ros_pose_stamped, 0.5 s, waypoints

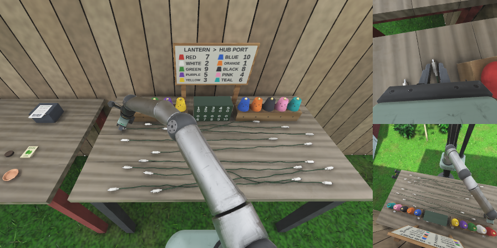R 653 520 28, 12 49 -86, 99 -11 7, 20. Base. Head 0 46. Camera 13 150 704, 70 0 -72, 0 -100 0
pose: {position: {x: 0.6526, y: 0.5199, z: 0.0280}, orientation: {x: -0.714, y: -0.650, z: -0.216, w: 0.146}}
gripper: {position: 0.0201}
base: {forward: 0.0000, left: 0.0000, turn_left: 0.000}
head: {pan: 0.000, tilt: 0.799}

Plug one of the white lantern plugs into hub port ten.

pose: {position: {x: 0.6529, y: 0.5193, z: 0.0175}, orientation: {x: -0.714, y: -0.650, z: -0.216, w: 0.146}}
base: {forward: 0.0000, left: 0.0001, turn_left: 0.000}
